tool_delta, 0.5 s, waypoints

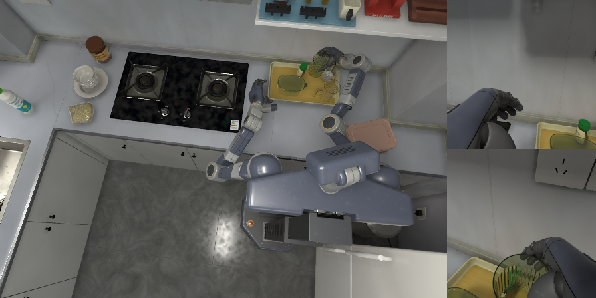R 463 1202 843, -53 85 7, 6 -4 100, 80, tips 15 1 125, 21 97 125, 4 96 125, -13 93 122, -27 94 107. L 179 1167 657, 55 67 50, 36 35 -86, 85, tips 15 3 124, 21 -96 125, 4 -97 125, -12 -98 122, -27 -96 107. Base. Camera 1422, -3 95 30, 100 3 0

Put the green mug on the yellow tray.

R464493554498500501485t501520500i500487502m500494500r500498500l500500500 L500500500500500500499t500500500i500500501m500499500r500500500l500499499 B500500500
